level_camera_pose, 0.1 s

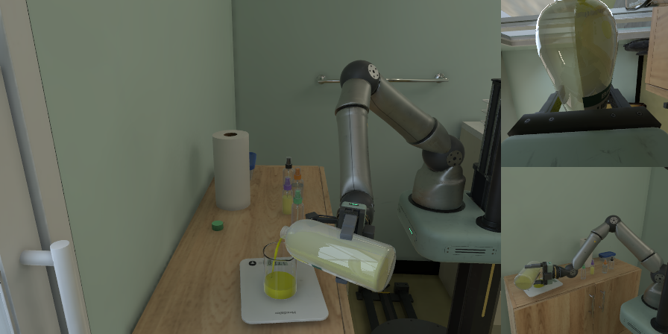R 157 397 625, -33 -4 -94, -4 100 -2, 77. Base. Camera 556, -1 34 94, 100 2 0
R539599406467496406496600498077 B500500500

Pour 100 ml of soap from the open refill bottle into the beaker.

R539599406467496406495600498073
